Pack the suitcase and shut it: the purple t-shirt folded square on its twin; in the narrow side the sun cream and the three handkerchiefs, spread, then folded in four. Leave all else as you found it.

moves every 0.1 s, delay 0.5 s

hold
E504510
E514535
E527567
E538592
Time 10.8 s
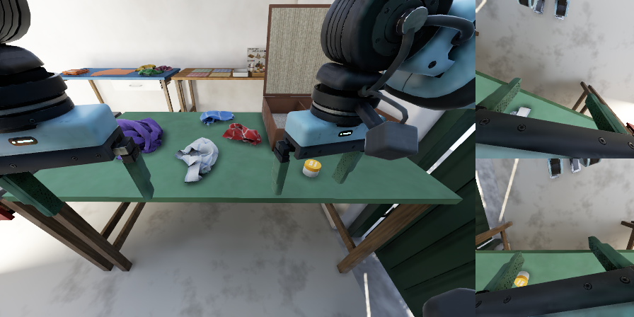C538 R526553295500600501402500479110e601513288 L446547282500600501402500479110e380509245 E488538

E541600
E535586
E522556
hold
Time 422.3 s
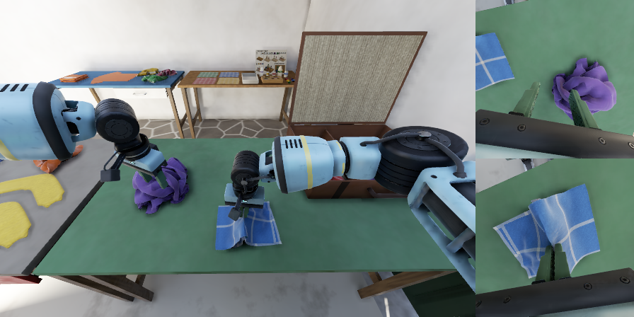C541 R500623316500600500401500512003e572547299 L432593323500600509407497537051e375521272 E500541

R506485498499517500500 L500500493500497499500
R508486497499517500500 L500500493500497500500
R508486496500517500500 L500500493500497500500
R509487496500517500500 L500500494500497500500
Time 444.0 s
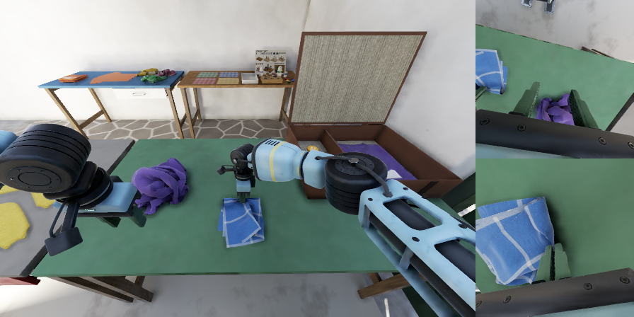C541 R500641341500599486499514599004e552562298 L431589291500600509400500500051e362523256 E500541

R500499500
R500499500500500500508
hold
R500498500
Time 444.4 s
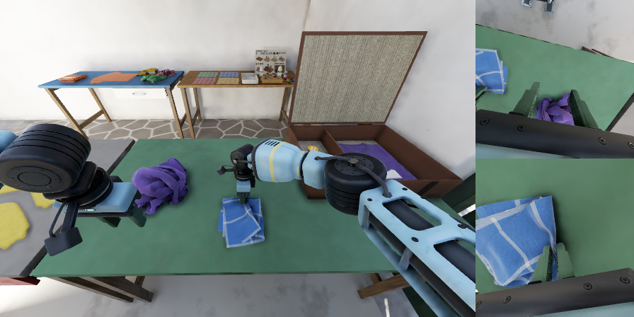C541 R500642341500599486499514599017e552562298 L431589291500600509400500500051e362523255 E500541

R500486499503500500500
R500473498507500500504
R500467497509500500500
R500468495508500500500 L500500500500501500497
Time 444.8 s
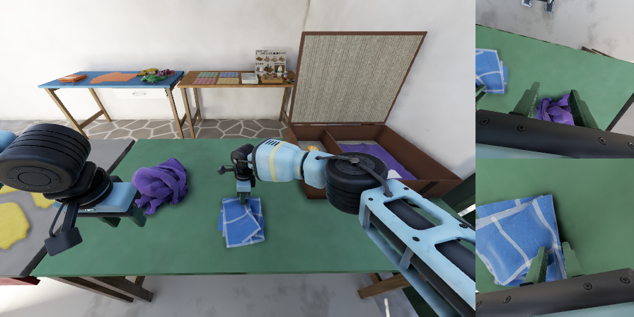C541 R500642342500599486499514599026e552561298 L431589291500600509400500500051e362523255 E500541

R500479494505500500500 L501501500500507500497
R501492492 L503503501499514501500
R502499489 L505505502499517501500
R502498488e507492499 L508507503499517501500
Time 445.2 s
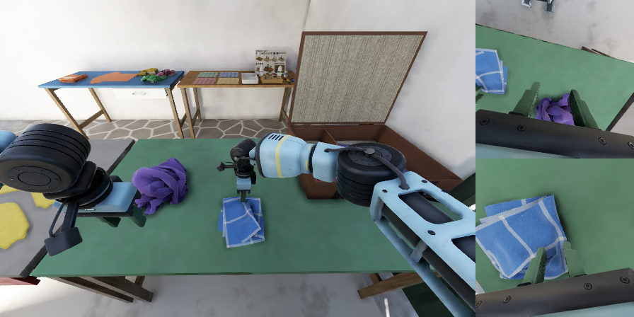C541 R500634341500600494499506600030e557556299 L431589291500600509400500500051e362523255 E500541

R502499485 L511509504499518501500
R502499482 L513511504498518500496
R503500480 L514513505498517500500
R503499480 L515514506499517501500e515499519
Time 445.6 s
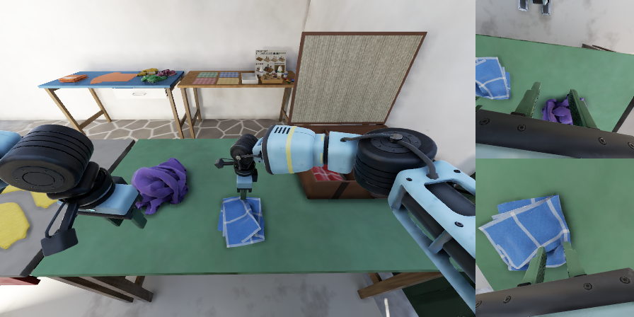C541 R500626338500600500499500600030e563549300 L432590292500600508401499514048e363523256 E500541

R504499479 L516515506499518501500e516500520
R504499478 L517515506499518500497e515502519
R504499478 L517514506499518500500
R504500478 L517515506499517500500
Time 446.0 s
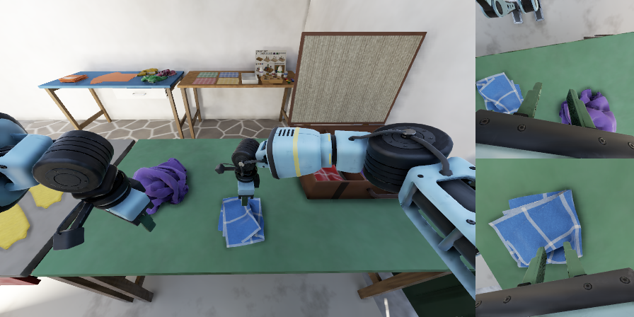C541 R501626331500600500499500600030e566546299 L437595293501600506408499539044e366524262 E500541

R504500479 L517515506499517500500
R503500480 L516515506499518501497
R503500482 L515513506499518501500
R503500484 L513512505499517500500
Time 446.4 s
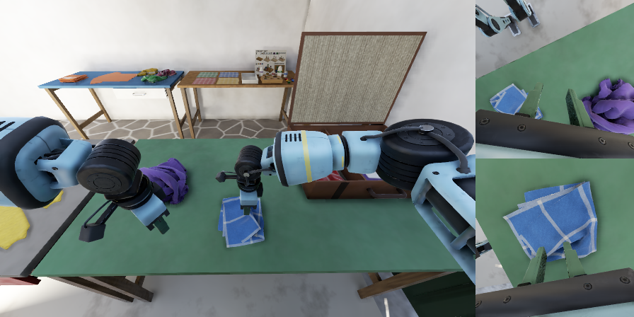C541 R503626322500600500499500600030e571544299 L444601296501600504422499563041e372525271 E500541

R503500486 L511511504499517500500e514504511
R502500488 L509509503500517500500e511501508
R501500492 L506505502500511500500
hold
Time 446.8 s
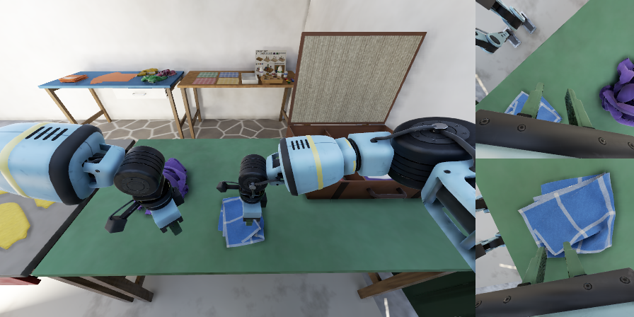C541 R504626314500600500499500600030e574543298 L450607299501600502439499579038e380527279 E500541

R500501499
hold
R500500501500501500500
R497507502500504500500
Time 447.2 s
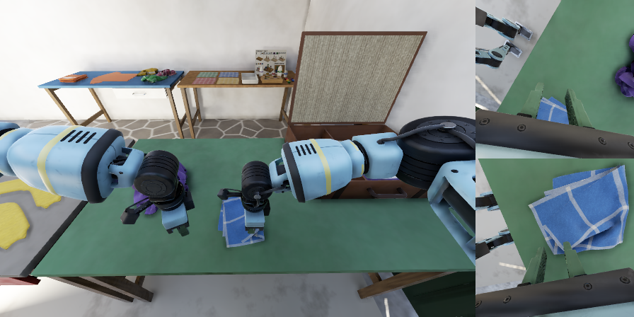C541 R506626307500600500499500600030e576542298 L455612301500600500462500592038e386529283 E500541

R493515503500506500500
R491520504500508500500
R490522505500509500500
R492522503500508500500
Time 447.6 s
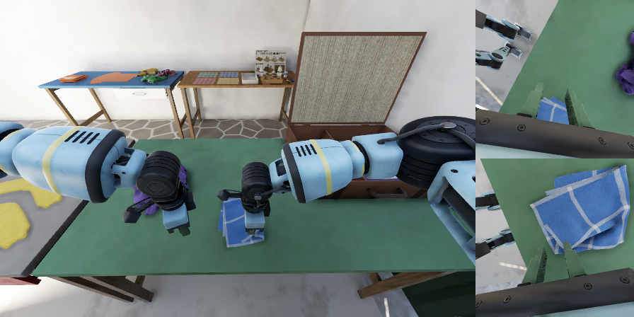C541 R506626307500600500499500600030e577542298 L456612301500600500465500594038e387529284 E500541

R495519502500508500500
R497516501e493507501
R499513501501502500500
R500510501
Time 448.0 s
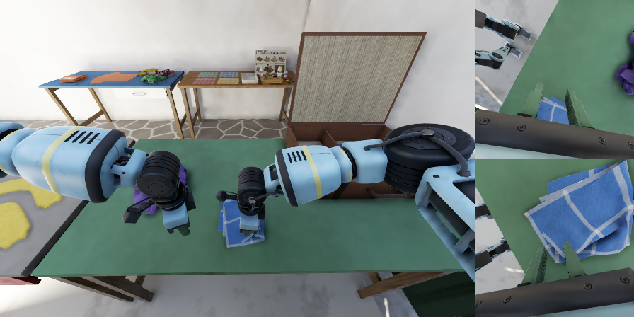C541 R503632308500600500509500600030e573546298 L456612301500600500465500594038e387529284 E500541

R500508500500500500500
R500507500
R500505500
hold
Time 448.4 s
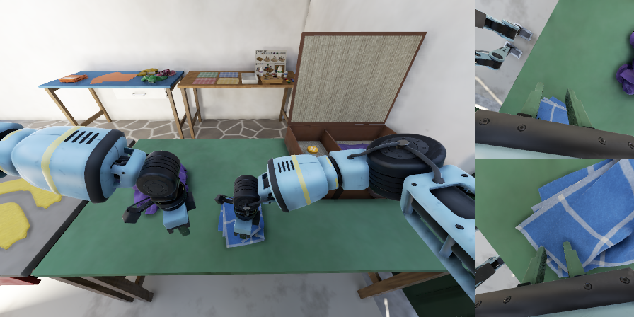C541 R501640309500600500518500598030e569551299 L456612301500600500465500594038e386529284 E500541

hold
R500501501500500500494
R500501502500500500490
R501501503
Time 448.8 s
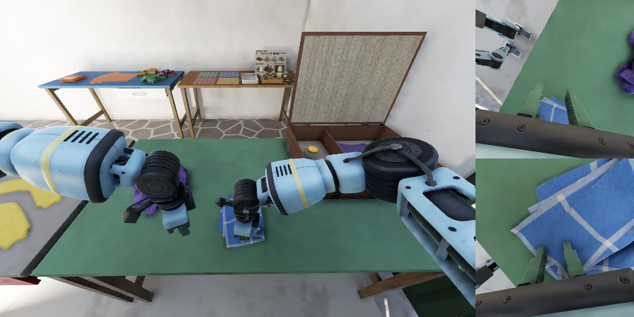C541 R500644309500600500518500598030e568553299 L456612301500600500465500594038e386529284 E500541

R501501503500500500494
R501501504
R501501503500500500496
R501501504
R501501504499500500497
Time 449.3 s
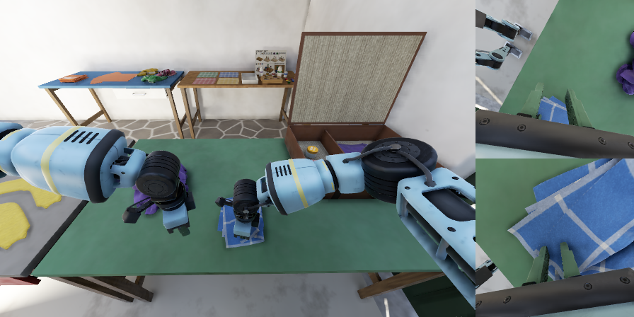C541 R500644310500600500518500598020e568553299 L456612301500600500465500594038e386529284 E500541

R501501503
R501501502500500500504
hold
hold
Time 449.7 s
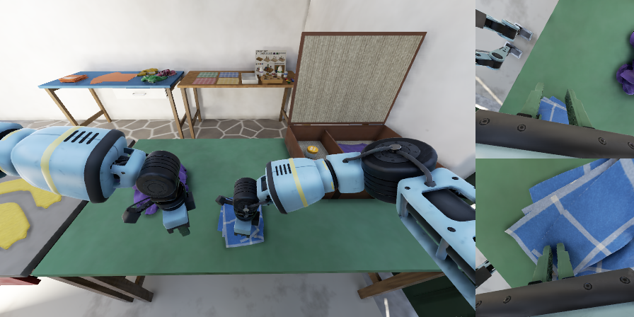C541 R501644311500600501518499598009e568553299 L456612301500600500465500594038e386529284 E500541

R501501501500500500495
hold
hold
R500501501
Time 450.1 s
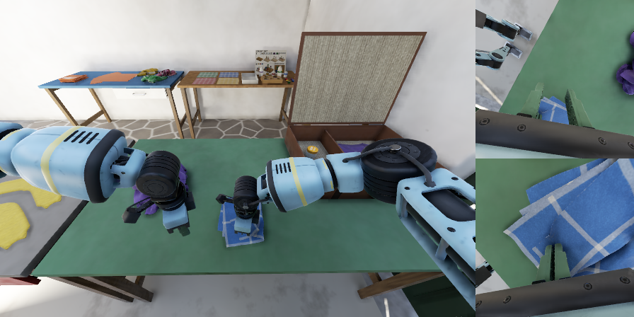C541 R501644312500600500518500598004e568554299 L456612301500600500465500594038e386529284 E500541

hold
hold
hold
R501500501
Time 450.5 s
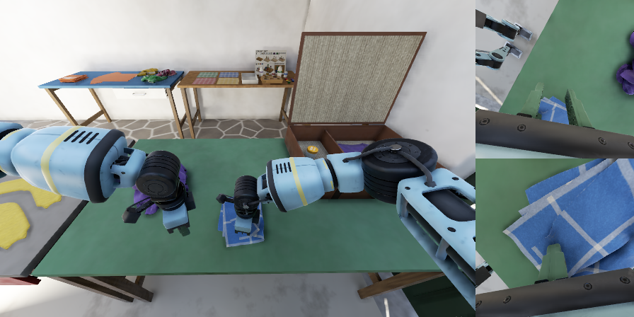C541 R501644312500600500518500598000e568554299 L456612301500600500465500594038e386529284 E500541

hold
R500500500
hold
R500500500
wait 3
R500501499
R500502498
R501502496
R502502493
R503502489
R503502485
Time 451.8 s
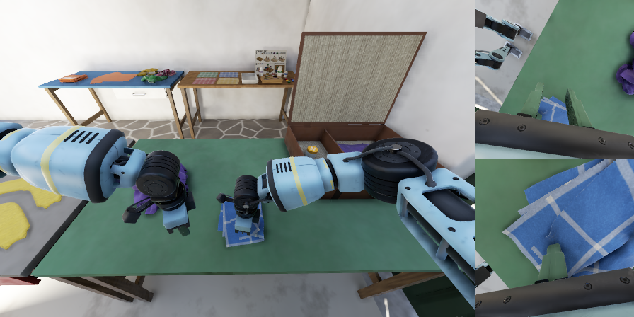C541 R501644313500600500518500598000e568554299 L456612301500600500465500594038e386529284 E500541

R504502483
R504503482
R504503483
R504502483
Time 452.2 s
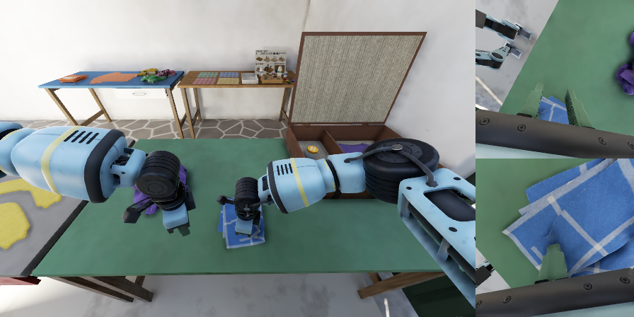C541 R502644311500600500518500598000e569554299 L456612301500600500465500594038e386529284 E500541

R504502485
R503501487500499500517
R502495490500495500500
R501487492499490500534
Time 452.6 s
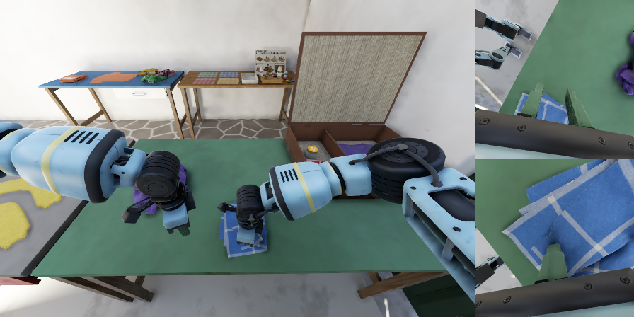C541 R503644305500600501518500598000e571553299 L456612301500600500465500594038e386529284 E500541

R500480495499487500500e501483501
R500480497500488500500
R500488498500493500500 L500500500
R500496499
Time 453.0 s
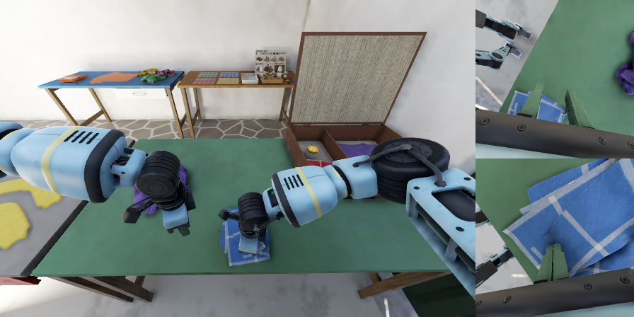C541 R504644298500600501517499599007e572553298 L456612301500600500465500594038e386529284 E500541

hold
R500500500
R501499501500500500497 L501501499500501500496
R510492504502501503500 L504503496500503500500
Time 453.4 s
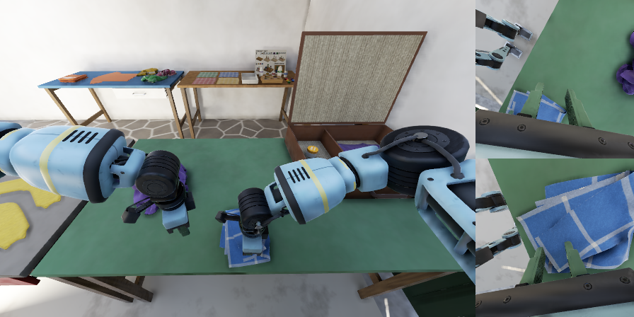C541 R504636296500600500500500600034e573547298 L456612301500600500465500594038e386529284 E500541

R521484507503503506500 L507505493500505500494
R530477511503504508500 L512508489500506500500
R535473513503504508497 L516511487500506500497
R536473514504504508500e552483474 L519514487500506500500
R536474515504504508500 L521516488500506500500
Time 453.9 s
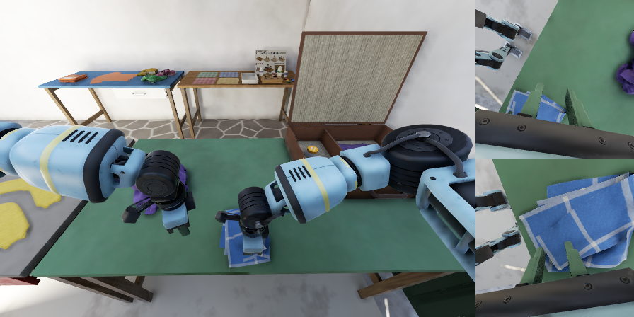C541 R504635296500600500499500600031e574546298 L456612301500600500465500594037e387529284 E500541

R536475517504507508500 L527519488500504500500
R536477517504510509500 L533522488500503500500e537514517
R535478517504511510500 L538526488500503500500e543517517
R534479518504511509497 L541528488e546522515
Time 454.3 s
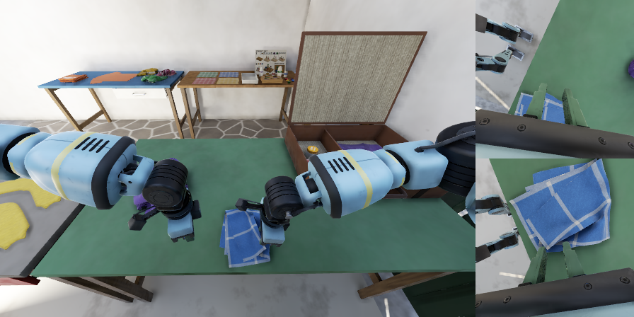C541 R516626300489599505505496600028e593541292 L460615297500600500473500596028e391531287 E500541

R529484515504511509497 L538526489500502499500e541522511
R521487512505510509500 L530519493500502499500
R512493506503506505500 L516511496
L505503499
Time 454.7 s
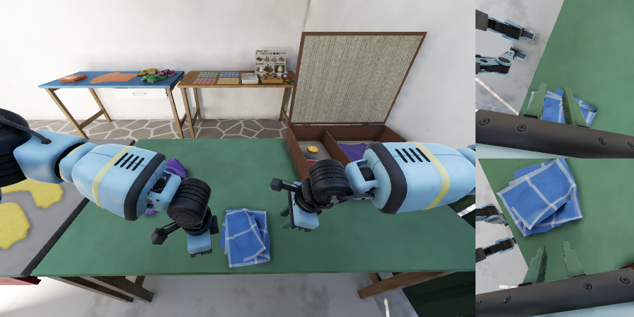C541 R532615307477597513516491598028e614537278 L472624292500600500480500598028e404536294 E500541

R499500501500501500500
hold
hold
hold
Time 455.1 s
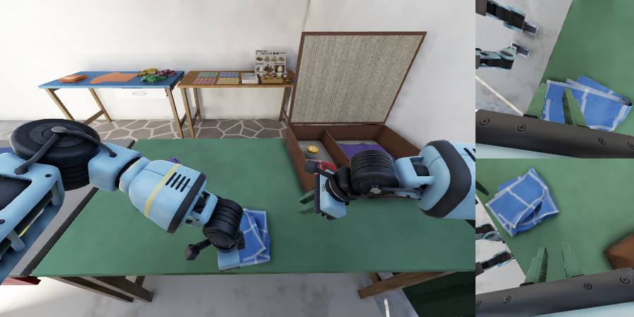C541 R544607314467591524533488594025e627538262 L488635288500600500483500599028e421545299 E500541

L500510501500501500503
L500519501
L500519500500500500500
L501514500
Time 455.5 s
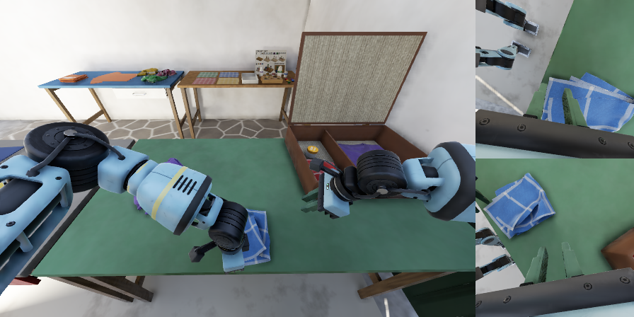C541 R545607314466591525536487593025e628539261 L489636287500600500483500599028e423546299 E500541

L500510500
L500507500500500500493
L499504501
L499504502499500500489
